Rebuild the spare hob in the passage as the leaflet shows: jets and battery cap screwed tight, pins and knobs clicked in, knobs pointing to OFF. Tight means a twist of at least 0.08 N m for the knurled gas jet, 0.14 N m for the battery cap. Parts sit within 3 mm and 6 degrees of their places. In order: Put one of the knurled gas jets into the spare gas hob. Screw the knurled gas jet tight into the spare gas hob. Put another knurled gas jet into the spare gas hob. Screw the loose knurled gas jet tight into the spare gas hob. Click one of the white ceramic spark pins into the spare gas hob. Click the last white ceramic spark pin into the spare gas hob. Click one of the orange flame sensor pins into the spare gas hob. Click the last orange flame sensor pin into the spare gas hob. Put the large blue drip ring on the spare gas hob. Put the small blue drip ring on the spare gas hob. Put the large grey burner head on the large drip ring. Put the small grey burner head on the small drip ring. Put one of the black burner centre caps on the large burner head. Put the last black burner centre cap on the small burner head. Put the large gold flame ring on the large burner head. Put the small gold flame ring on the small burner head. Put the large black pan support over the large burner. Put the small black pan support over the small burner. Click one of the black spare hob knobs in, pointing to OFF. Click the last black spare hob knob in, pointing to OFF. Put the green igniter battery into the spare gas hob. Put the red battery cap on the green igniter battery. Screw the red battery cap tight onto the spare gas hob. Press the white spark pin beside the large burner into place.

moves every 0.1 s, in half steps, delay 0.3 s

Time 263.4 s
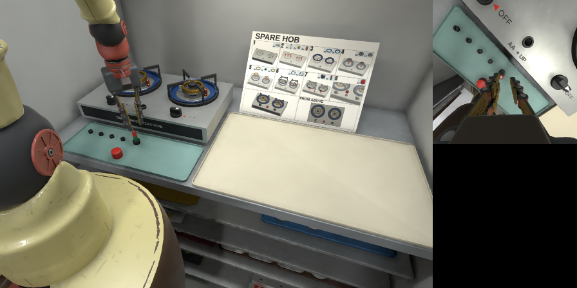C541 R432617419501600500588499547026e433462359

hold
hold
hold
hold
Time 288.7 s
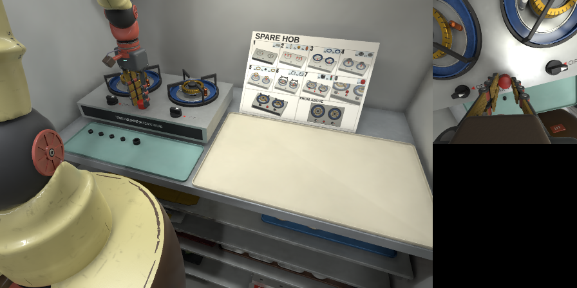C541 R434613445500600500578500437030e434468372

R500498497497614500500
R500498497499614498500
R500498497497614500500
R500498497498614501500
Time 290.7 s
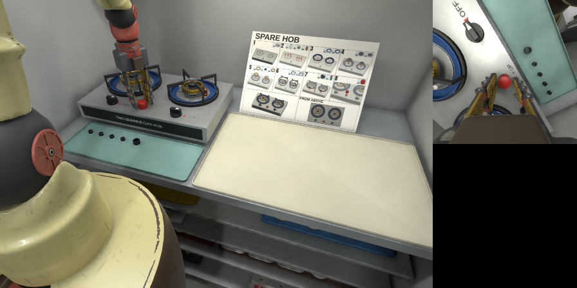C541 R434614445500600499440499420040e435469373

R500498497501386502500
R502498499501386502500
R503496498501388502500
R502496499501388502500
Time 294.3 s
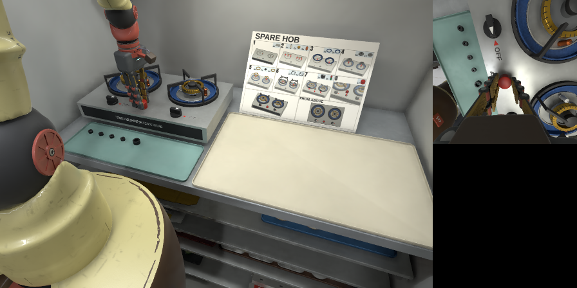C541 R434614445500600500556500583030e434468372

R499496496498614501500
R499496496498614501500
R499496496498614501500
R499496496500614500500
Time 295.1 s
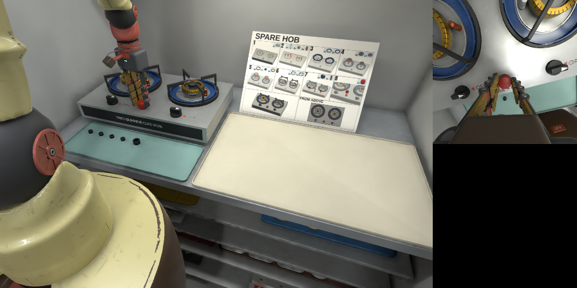C541 R434614445500600500578500437030e434468372

R499496498499612498500
R499496498498614501500
R499496498500614500500
R499496498500614500500
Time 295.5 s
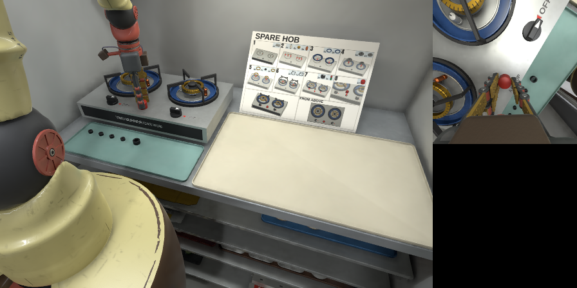C541 R434614445500600500506500400030e434468372

R499496498500614500500
R499496498500606500510
R500496497500566500500
R500496497500526500500
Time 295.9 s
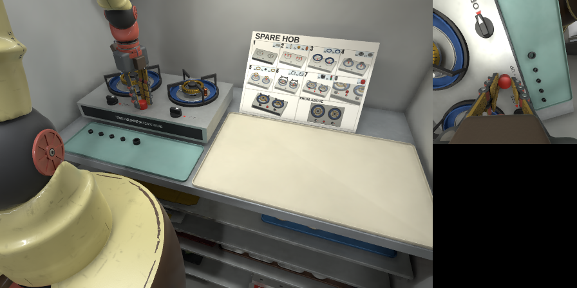C541 R434614445500600500430500428030e434469373

hold
hold
R502498499
hold
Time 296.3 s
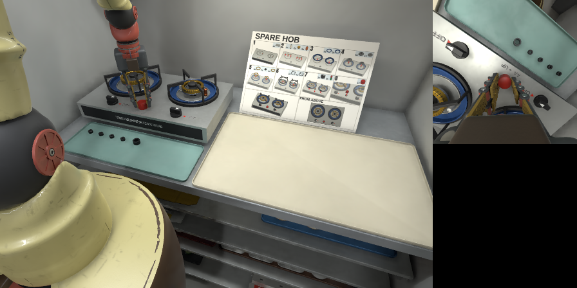C541 R434614445500600500404500472032e434468372

hold
hold
R502496496500454500500
R502496496501408502500
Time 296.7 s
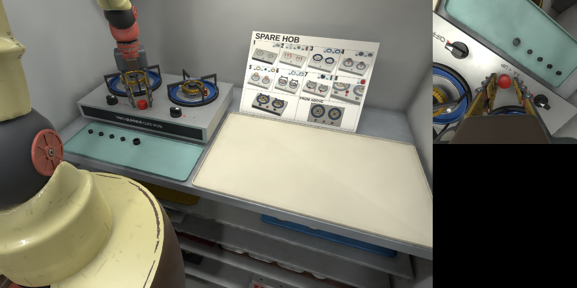C541 R434614445500600500404500471040e434469373

R500496497501388502500
R502496499501386502500
R502496499500386500500
R503496498500386500500
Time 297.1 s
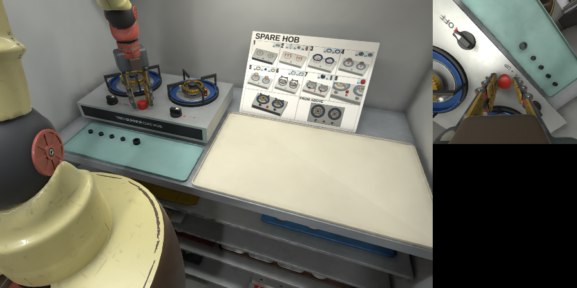C541 R434614445500600500424500435040e434468372

R500496497501386502500
R500496497501388502500
R502498496500388500500
R503498498500386500500
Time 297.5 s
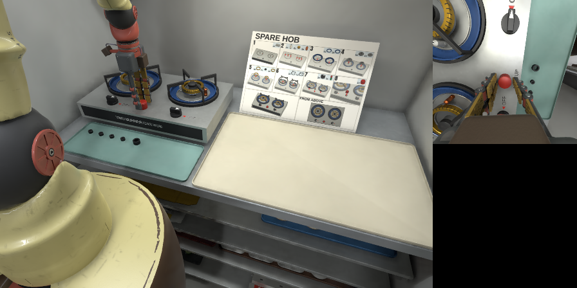C541 R434614445500600500488500401040e434469373

R502496499501386502500
R502496499501388502500
R500496497501388502500
R500498497500386500500
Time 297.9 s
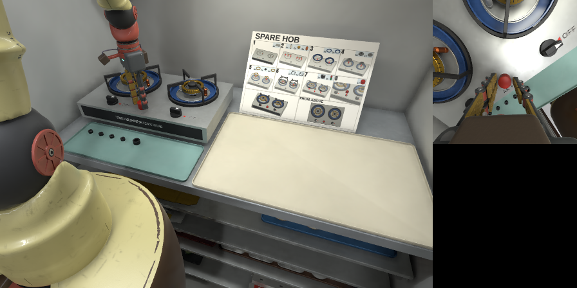C541 R434614445500600500572500431040e435469373

R502496499500386500500
R502496499501386502500
R502496499501388502500
R502496496501388502500
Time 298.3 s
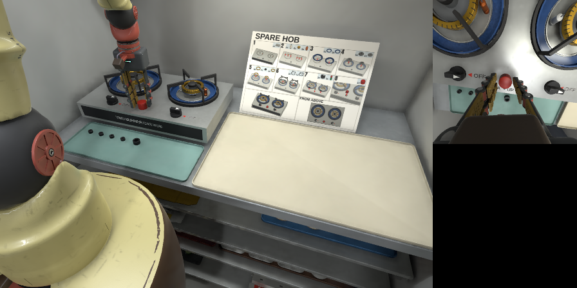C541 R434614445500600500600500507040e434469373

R500496497501386502500
R500496497501386502500
R502498499503386500500
R502498499503388500500
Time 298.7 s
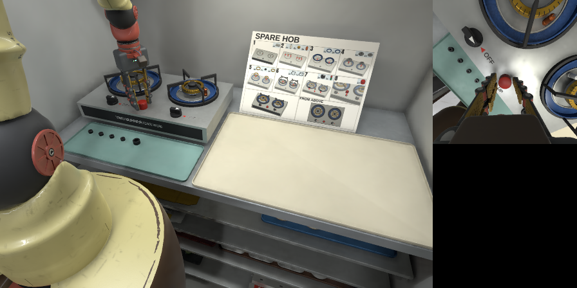C541 R434614445500600499562501578040e435469373

R502496496501388502500
R502496496500394500481
R502496499500432500500
hold
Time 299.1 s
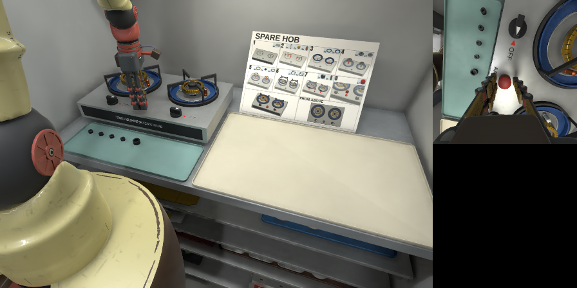C541 R434614445500600500495500600040e435469373

hold
hold
hold
hold
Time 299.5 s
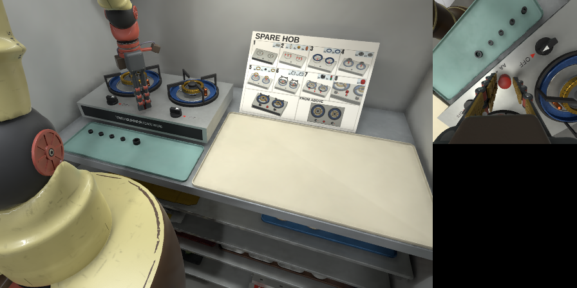C541 R434614445500600499447501585035e434469373

hold
hold
hold
R500496497500542500500
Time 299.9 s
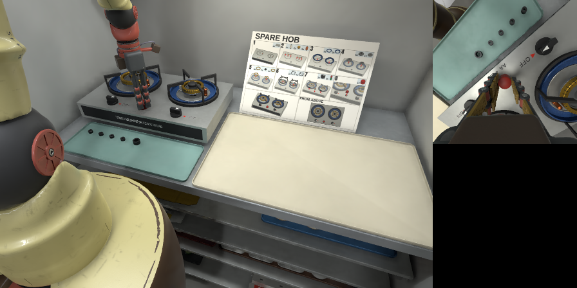C541 R434614445500600499447501585030e434469373

R500496497500586500500
R500496497500608500500
R500496497499608498500
R500498497499608498500
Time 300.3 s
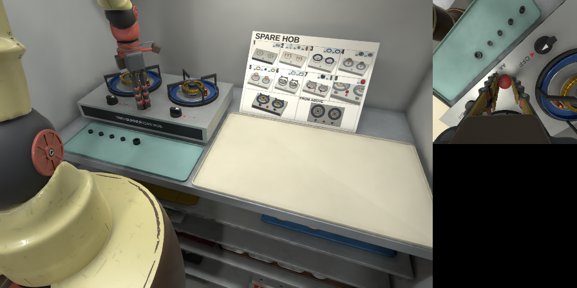C541 R434614445500600499457501590030e434469373

R500498497499608498500
R500498497499608498500
R500498497499608498500
R500498497500608500500
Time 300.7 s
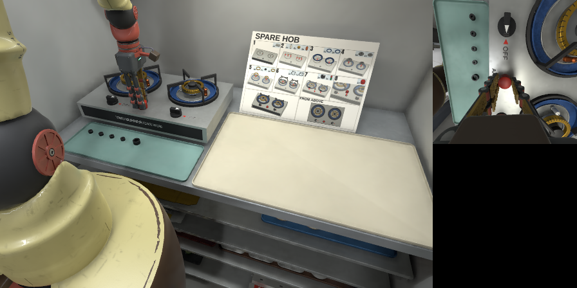C541 R434614445500600500533500594030e434469373

R500498497500608500500
R500498497500608500500
R499498496500610500500
R499498496500610500500
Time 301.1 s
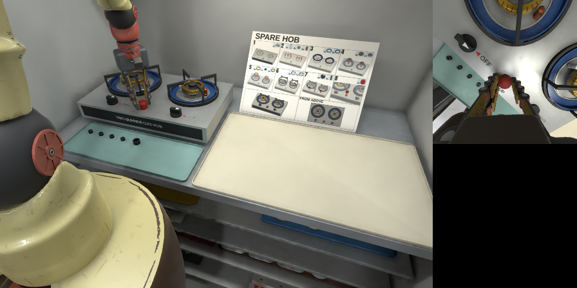C541 R434614445500600500590500543030e434469373

R499498496498608501500
R499498496498608501500
R499498496499604498500
R499498496499586498500
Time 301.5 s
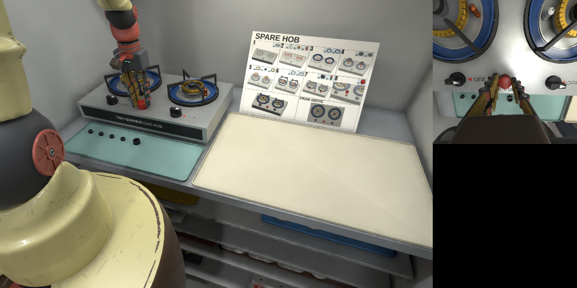C541 R434614445500600500594500465030e434469373

R500498497498566501500
R499498498498558501500
R499498498498556501500
R499498498500554500500
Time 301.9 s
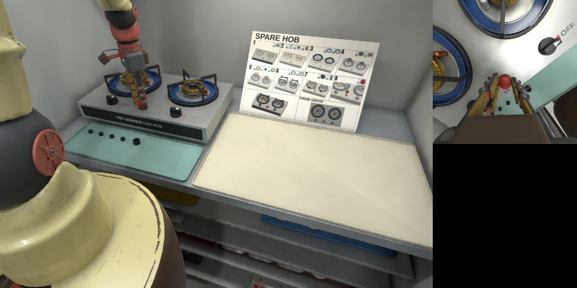C541 R434614445500600500542500409030e435469373

R499498498500552500500
R502496499500482500500
hold
hold
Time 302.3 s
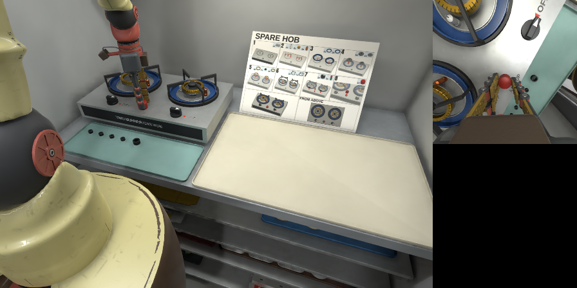C541 R434614445500600500503500400030e434469373

hold
hold
R502496499500510500500
R502496499500522500500
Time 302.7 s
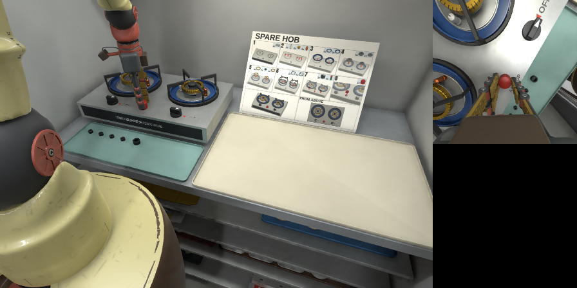C541 R434614445500600500515500401030e435469373

R502496499500528500500
R502496499500526500500
R502496499500518500500
hold
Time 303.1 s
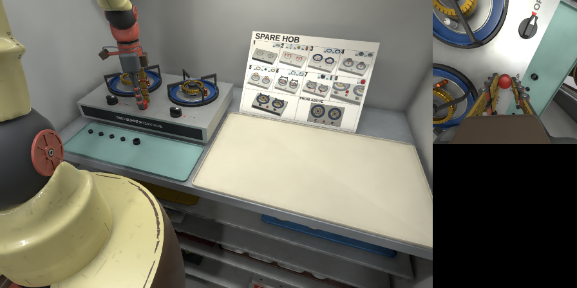C541 R434614445500600500503500400030e435469373

hold
R502496499500502500513
hold
hold
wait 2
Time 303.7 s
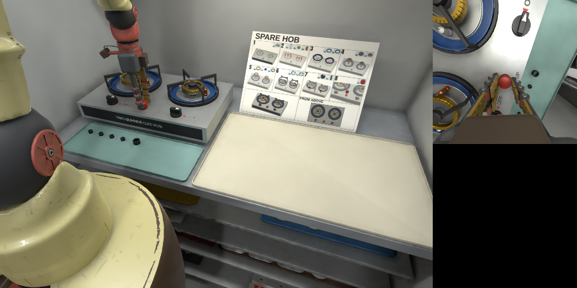C541 R434614445500600500495500400030e435469373

hold
hold
hold
R502484496
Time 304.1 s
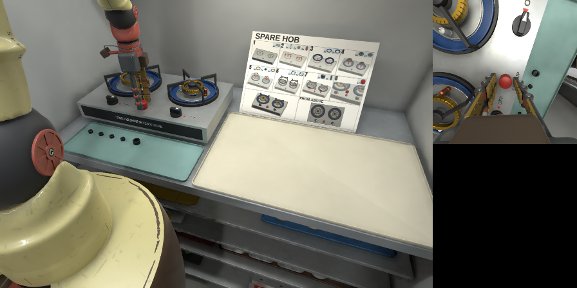C541 R434614446500600500495500400043e435469373

R502468496
R505446494501496502500
R511436485501492502540
R532442462500480500540
